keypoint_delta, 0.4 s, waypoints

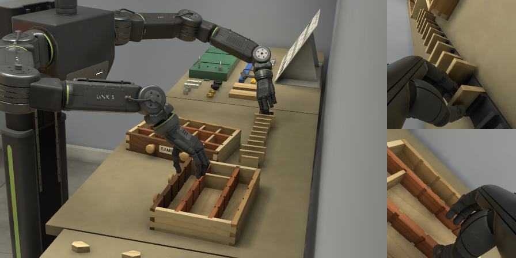R 15 607 1232, 2 100 0, 98 -2 -21, 39, tips 13 14 104, 18 65 106, 3 65 105, -10 65 103, -23 67 91. L 287 680 1859, 33 94 -8, 24 0 97, 8, tips 13 -28 104, 20 -48 106, 5 -49 105, -8 -34 56, -18 -32 50. Base. Camera 720, 2 38 93, 100 -4 0

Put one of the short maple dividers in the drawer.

R491498498503499499494500501t500500500i500500500m500499500r500500500 L501481500497500491501500507t500494499i500506499m500504499r500500499l500500500 B500500500
